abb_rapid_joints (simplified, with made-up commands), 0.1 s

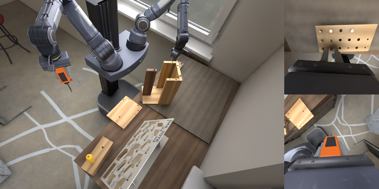R joints 10 -31 -34 101 -32 91 -17, 102 -500 354, 0 0 -100, -50 -86 0, 42. L joints 37 34 34 122 -62 45 41, 374 254 68, 0 0 -100, -5 -100 0, 18. Torso joints 589. Base. Camera 653 -681 970, -26 47 -84, 79 60 9
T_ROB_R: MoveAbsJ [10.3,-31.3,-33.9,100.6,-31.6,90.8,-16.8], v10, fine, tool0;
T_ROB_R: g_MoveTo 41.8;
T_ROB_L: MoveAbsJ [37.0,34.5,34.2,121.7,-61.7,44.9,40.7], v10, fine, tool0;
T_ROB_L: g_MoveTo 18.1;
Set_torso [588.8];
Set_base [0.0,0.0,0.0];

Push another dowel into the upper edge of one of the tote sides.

T_ROB_R: MoveAbsJ [10.3,-31.3,-33.8,100.4,-31.5,91.0,-16.8], v10, fine, tool0;
T_ROB_R: g_MoveTo 32.1;
T_ROB_L: MoveAbsJ [36.9,34.7,34.1,121.5,-61.8,44.9,40.7], v10, fine, tool0;
T_ROB_L: g_MoveTo 0.2;
